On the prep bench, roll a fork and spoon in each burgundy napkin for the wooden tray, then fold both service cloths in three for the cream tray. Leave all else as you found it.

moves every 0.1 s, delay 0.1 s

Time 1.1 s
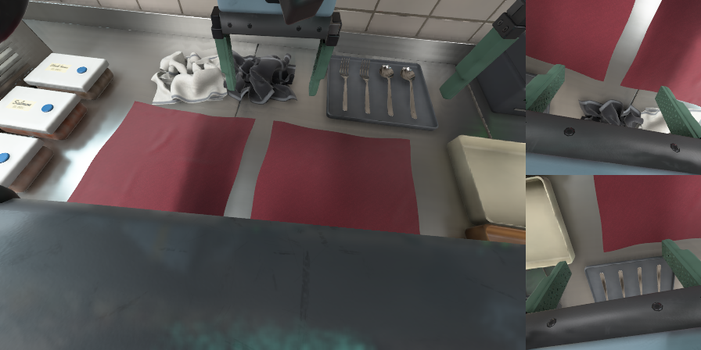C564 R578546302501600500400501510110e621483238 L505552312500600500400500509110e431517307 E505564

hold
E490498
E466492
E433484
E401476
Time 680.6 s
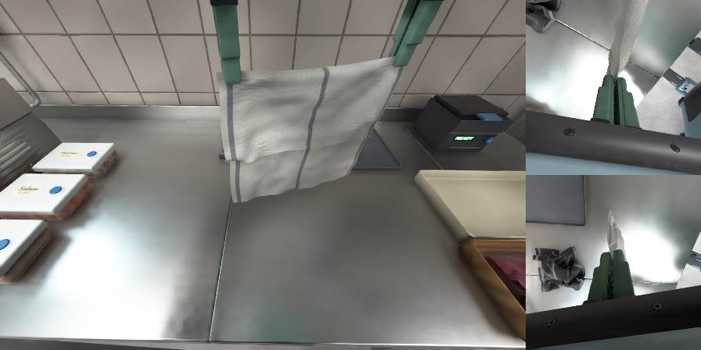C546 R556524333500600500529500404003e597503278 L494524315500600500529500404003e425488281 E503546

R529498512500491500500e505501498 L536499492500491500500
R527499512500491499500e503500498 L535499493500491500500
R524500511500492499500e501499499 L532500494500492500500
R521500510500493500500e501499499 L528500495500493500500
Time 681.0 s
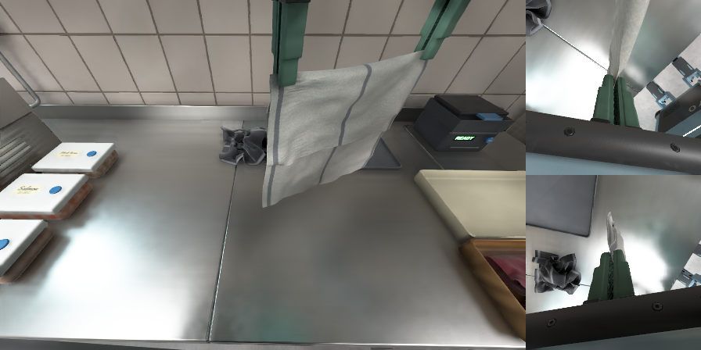C546 R568524339500600500543500410003e599503277 L510523311500600500543500410003e440486281 E503546

R512499506501496500500 L517500497500496499500
R504500502
L499500500
L499499500500500500500
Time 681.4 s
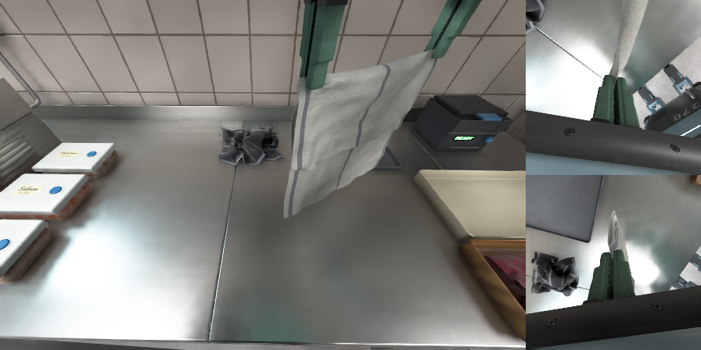C546 R573524341500600500547500412003e599503277 L516524310500600500547500412003e447486280 E503546

hold
hold
hold
hold
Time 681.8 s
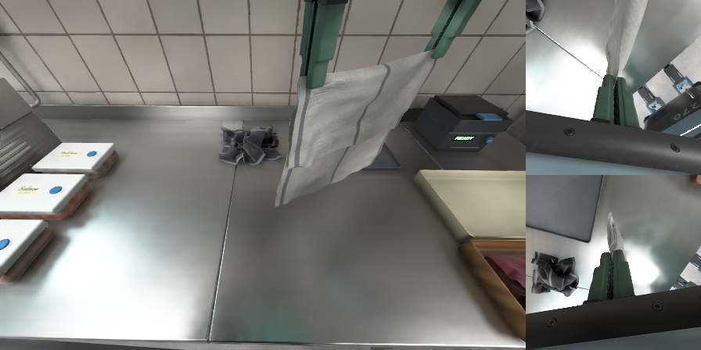C546 R573524341500600500547500412003e599503277 L516523310500600500547500412003e447486280 E503546

hold
hold
hold
hold
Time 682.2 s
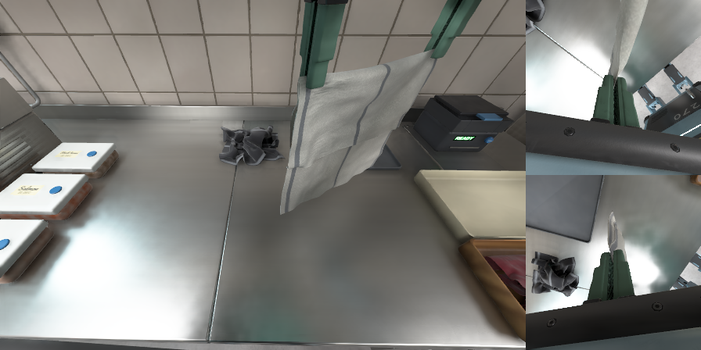C546 R573524341500600500547500412003e600503277 L516523310500600500547500412003e447486280 E503546

hold
hold
hold
hold
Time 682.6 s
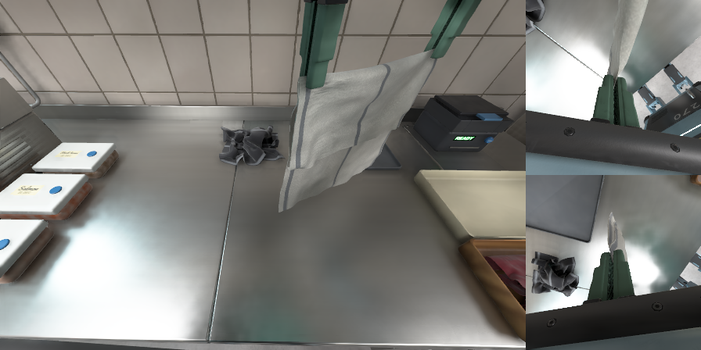C546 R573524341500600500547500412003e600503277 L516523310500600500547500412003e447486280 E503546

hold
hold
hold
hold
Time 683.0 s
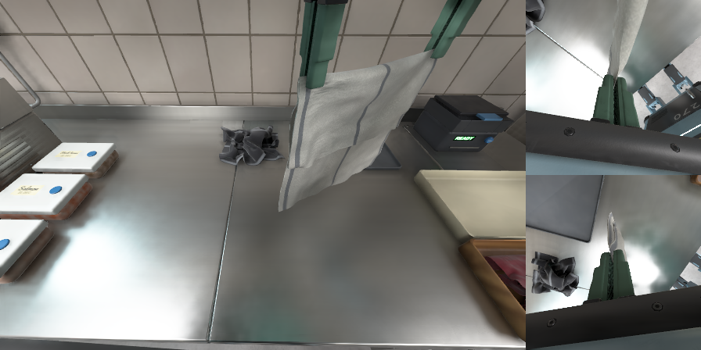C546 R573524341500600500547500412003e600503277 L516523310500600500547500412003e447486280 E503546

hold
hold
hold
hold
hold
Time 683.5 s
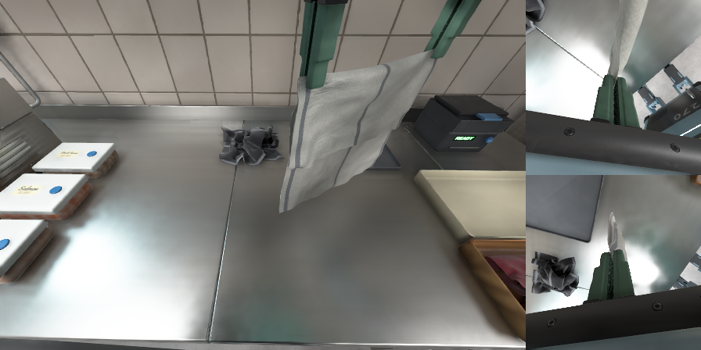C546 R573524341500600500547500412003e600503277 L516523310500600500547500412003e447486280 E503546

hold
hold
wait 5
B500500499
B502497494
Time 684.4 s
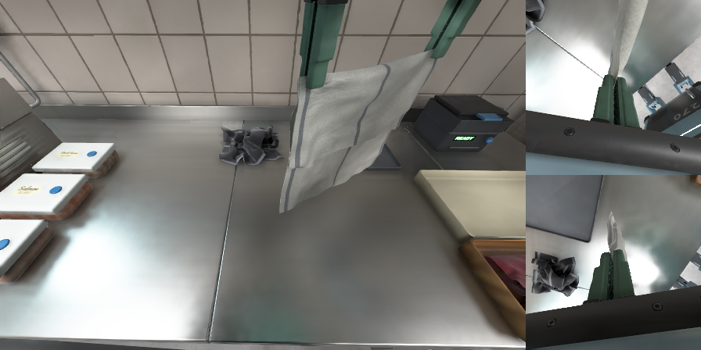C546 R573524341500600500547500412003e600503277 L516523310500600500547500412003e447486280 E503546

B505491486
B508485476
B510479467
B513475459
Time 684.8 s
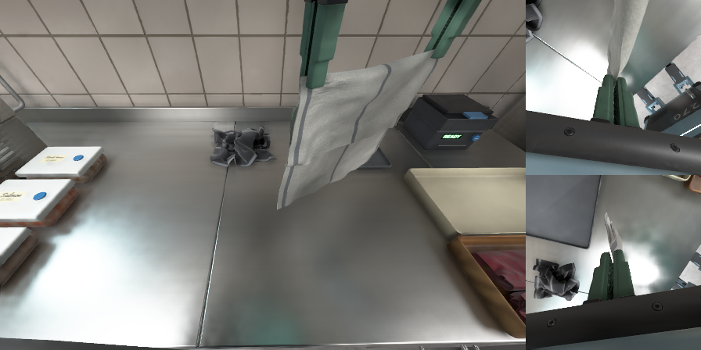C546 R573523341500600500547500412003e600503277 L516523310501600500547500412003e448486280 E503546

B515471452
B516468447
B517465444
B517464442
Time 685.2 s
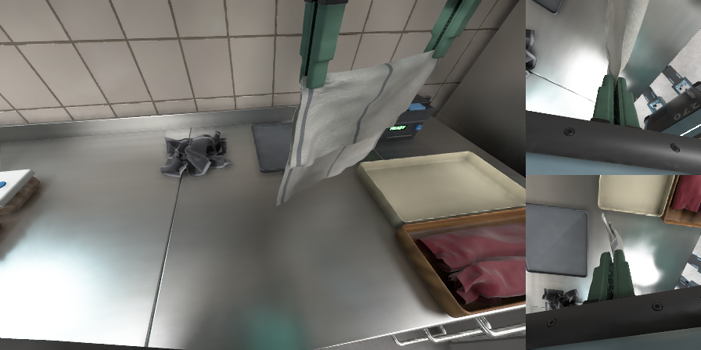C546 R573524341500600500547500412003e600503277 L516523310500600500547500412003e448486280 E503546

B517464442
B517466443
R499499499 B516468446
B515470451
